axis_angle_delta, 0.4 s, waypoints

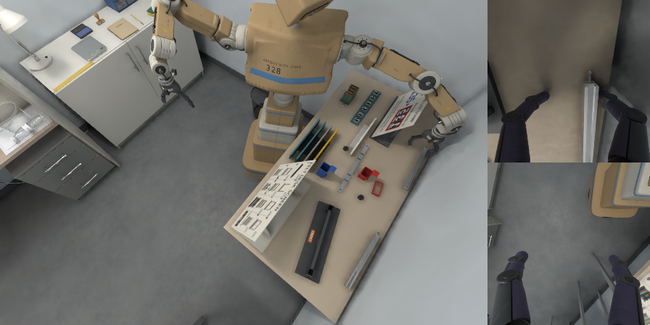R 316 -487 283, 0 0 -100, 0 100 0, 126, tips 0 -74 146, 0 74 147. L 175 758 17, 0 1 -100, 42 91 1, 77, tips 0 54 146, 0 -39 146. Base. Camera 934 25 1149, -39 -14 -91, -22 97 -5

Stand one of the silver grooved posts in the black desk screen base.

right position: 0.0 0.0 0.0; rotation: 0.72 -0.69 0.02 0.1
left position: 0.0 0.2 0.0; gripper: 7.0; thumb: 0.0 0.0 0.0; index: 0.0 0.8 0.0
base: 0.0 0.0 0.0
